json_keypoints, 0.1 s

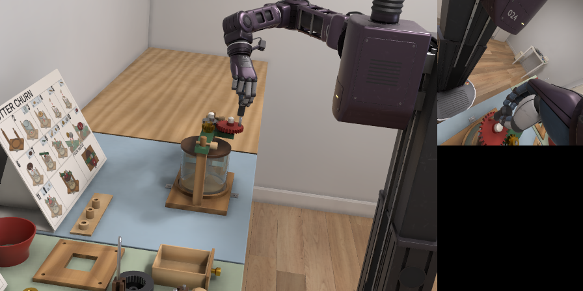R 338 -133 268, 5 0 -100, -42 91 -2, 17, tips 12 23 104, 20 52 106, 5 53 105, -9 36 47, -18 35 43. Base. Camera 296 1268 710, 6 -92 -38, -99 -11 10
{"arm": {"points": [332.4, -133.3, 387.4, 346.1, -149.7, 267.9, 330.6, -116.1, 267.3], "thumb": [12.1, 22.8, 104.4], "index": [20.0, 52.1, 105.6], "middle": [4.5, 52.8, 104.7], "ring": [-8.8, 35.5, 47.0], "little": [-18.3, 35.3, 42.7]}, "base": [0.0, 0.0, 0.000]}

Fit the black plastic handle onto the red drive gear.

{"arm": {"points": [337.0, -130.8, 387.3, 343.6, -143.9, 267.6, 334.1, -123.5, 267.0], "thumb": [14.6, 37.9, 99.7], "index": [18.3, 42.4, 102.6], "middle": [4.5, 46.2, 102.0], "ring": [-9.0, 35.7, 46.8], "little": [-18.0, 35.3, 42.6]}, "base": [0.0, 0.1, 0.000]}
